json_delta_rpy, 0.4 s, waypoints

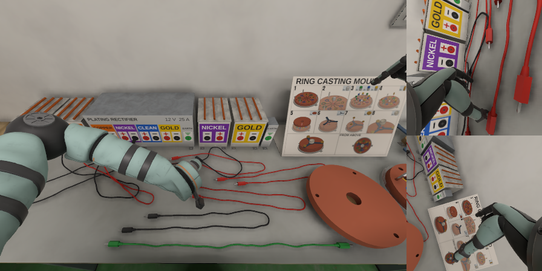R 469 -411 343, 11 -27 -96, 93 36 0, 61, tips 13 -11 103, 13 89 104, 5 37 63. L 479 52 9, 23 38 -90, -86 52 0, 47, tips 9 -1 104, 12 -84 104, 6 -36 61. Base. Head 0 34. Camera 180 -2 509, 70 0 -71, 0 -100 0

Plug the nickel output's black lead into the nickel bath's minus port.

{"right": {"position": {"x": 1.2, "y": 0.5, "z": 0.0}, "rotation": {"roll": 0.0, "pitch": 0.1, "yaw": 0.0}, "thumb": {"thumb_x": -0.3, "thumb_y": 0.3, "thumb_z": 0.1}, "index": {"index_x": 0.4, "index_y": 0.2, "index_z": 0.3}, "middle": {"middle_x": -0.2, "middle_y": -0.4, "middle_z": 0.7}}, "left": {"position": {"x": 0.5, "y": 1.7, "z": -4.4}, "rotation": {"roll": -0.1, "pitch": 0.1, "yaw": 0.0}, "grip": 0.82, "thumb": {"thumb_x": 7.2, "thumb_y": 14.5, "thumb_z": -2.3}, "index": {"index_x": 1.5, "index_y": -8.0, "index_z": -2.5}, "middle": {"middle_x": 0.0, "middle_y": -0.6, "middle_z": 1.2}}, "base": {"forward": 0.1, "left": -0.1, "turn_left": 0.0}}
